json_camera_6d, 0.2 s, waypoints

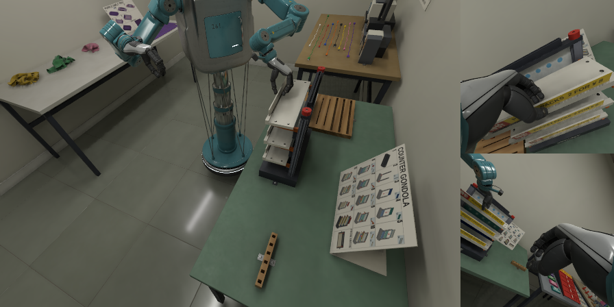R -272 -308 804, 46 78 43, 68 0 -73, 19, tips 15 30 125, 24 64 126, 6 64 125. L 218 -270 915, 1 84 54, -95 -15 26, 19, tips 15 -30 124, 24 -64 126, 6 -64 125. Base. Camera 1600, -5 -67 -74
{"right": {"position": [-0.272, -0.308, 0.804], "rotation": [0.573, -0.626, 0.528, 0.679, 0.003, -0.734], "gripper": 0.019, "thumb": [0.015, 0.030, 0.125], "index": [0.024, 0.064, 0.126], "middle": [0.006, 0.064, 0.125]}, "left": {"position": [0.218, -0.270, 0.915], "rotation": [-0.299, 0.513, -0.804, -0.954, -0.152, 0.258], "gripper": 0.019, "thumb": [0.015, -0.030, 0.124], "index": [0.024, -0.064, 0.126], "middle": [0.006, -0.064, 0.125]}, "base": [0.000, 0.000, 0.000]}

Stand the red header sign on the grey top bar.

{"right": {"position": [-0.272, -0.309, 0.804], "rotation": [0.573, -0.626, 0.528, 0.679, 0.003, -0.734], "gripper": 0.020, "thumb": [0.015, 0.029, 0.125], "index": [0.024, 0.065, 0.126], "middle": [0.006, 0.064, 0.125]}, "left": {"position": [0.217, -0.277, 0.908], "rotation": [-0.300, 0.513, -0.804, -0.954, -0.152, 0.258], "gripper": 0.019, "thumb": [0.015, -0.030, 0.125], "index": [0.024, -0.063, 0.125], "middle": [0.006, -0.065, 0.125]}, "base": [0.000, 0.000, 0.000]}
